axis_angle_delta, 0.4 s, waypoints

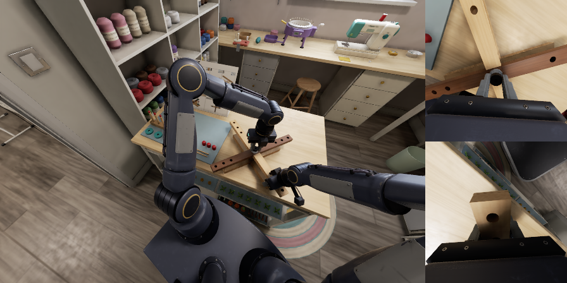R 384 -21 25, 13 23 -96, -87 49 0, 44. L 458 110 103, 0 -1 -100, 62 -78 0, 25. Base. Head 37 54. Camera 32 45 673, 47 36 -81, 61 -80 0

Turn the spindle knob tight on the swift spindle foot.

right position: 0.0 0.0 -0.1; rotation: -0.68 0.47 -0.57 0.4; gripper: 3.4
left position: 0.0 0.0 0.0; rotation: 0.00 0.00 -1.00 47.9; gripper: 3.6
base: 0.0 0.0 0.0
